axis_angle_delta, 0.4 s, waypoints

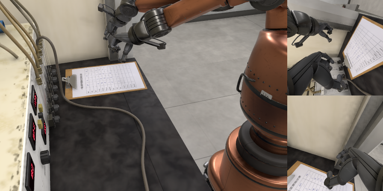R 696 -364 144, 53 -3 -85, -21 -97 -10, 30, tips 13 10 91, 13 69 91, 5 37 63, -9 34 56. L 691 -165 153, 54 2 -84, -27 95 -15, 25, tips 13 -13 90, 13 -66 91, 5 -37 63, -9 -34 55. Camera 834 647 597, -23 -77 -60, -96 29 0

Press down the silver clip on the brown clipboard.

right position: 0.0 0.0 -8.8; rotation: -0.01 -0.39 0.92 0.1; gripper: 3.0; thumb: 0.0 0.0 0.0; index: 0.0 0.1 0.0; middle: 0.0 0.0 0.0; ring: 0.0 0.0 0.0
left position: 0.0 0.1 -8.8; rotation: -0.39 0.21 0.90 0.1; gripper: 2.6; thumb: 0.0 0.1 0.0; index: 0.0 0.0 0.0; middle: 0.0 0.1 0.0; ring: 0.0 0.0 0.0
